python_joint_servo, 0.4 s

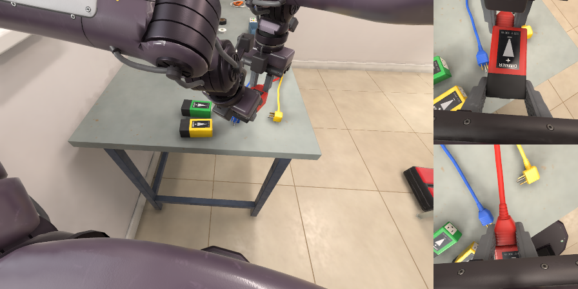R joints 127 -8 -127 57 -77 53 172, 566 6 929, 0 0 -100, -41 -91 0, 27. L joints -44 146 70 125 -60 2 160, 473 38 929, 52 -23 -82, -41 -91 0, 49. Torso joints 535. Camera 127 19 1238, 59 14 -80, 24 -97 0
right.servo_j([2.223, -0.137, -2.217, 0.994, -1.348, 0.927, 3.009])
right.gripper.move(0.027)
left.servo_j([-0.769, 2.554, 1.219, 2.188, -1.046, 0.028, 2.797])
left.gripper.move(0.049)
torso.move(0.535)

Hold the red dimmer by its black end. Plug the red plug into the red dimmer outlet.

right.servo_j([1.996, -0.032, -1.990, 1.046, -1.417, 0.573, 3.027])
right.gripper.move(0.000)
left.servo_j([-1.009, 2.555, 1.217, 2.213, -1.043, -0.219, 2.763])
left.gripper.move(0.040)
